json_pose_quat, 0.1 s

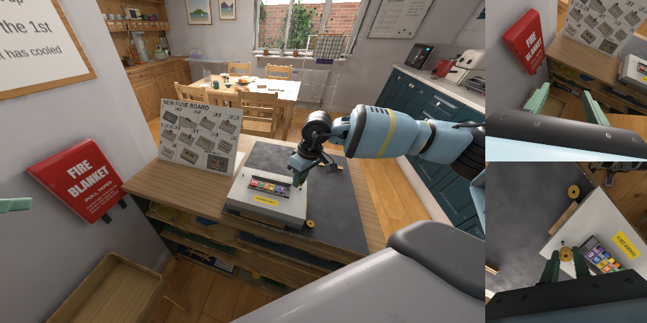R 455 -342 119, 0 0 -100, -29 96 0, 25. L 453 307 300, 61 -28 -74, -42 -91 0, 62. Base. Head -20 40. Camera 156 -28 533, 72 -26 -64, -33 -94 0
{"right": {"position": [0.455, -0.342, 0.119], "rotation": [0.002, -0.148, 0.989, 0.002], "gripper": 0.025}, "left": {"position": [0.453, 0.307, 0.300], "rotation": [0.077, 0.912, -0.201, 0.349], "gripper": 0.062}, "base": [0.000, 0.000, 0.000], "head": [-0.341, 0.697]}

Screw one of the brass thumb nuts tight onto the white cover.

{"right": {"position": [0.451, -0.345, 0.116], "gripper": 0.000}, "left": {"position": [0.453, 0.307, 0.301]}, "head": [-0.338, 0.697]}
